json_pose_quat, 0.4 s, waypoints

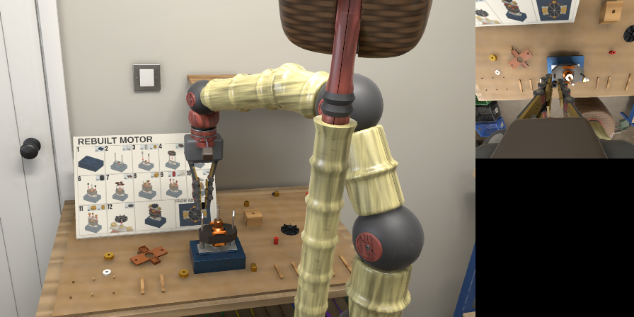R 537 140 199, 0 0 -100, -21 -98 0, 12. Base. Camera -439 520 766, 83 -40 -39, -42 -91 5
{"arm": {"position": [0.537, 0.140, 0.199], "rotation": [0.001, 0.995, -0.103, -0.001], "gripper": 0.012}, "base": [0.000, 0.000, 0.000]}

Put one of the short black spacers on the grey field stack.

{"arm": {"position": [0.536, 0.140, 0.182], "gripper": 0.004}}
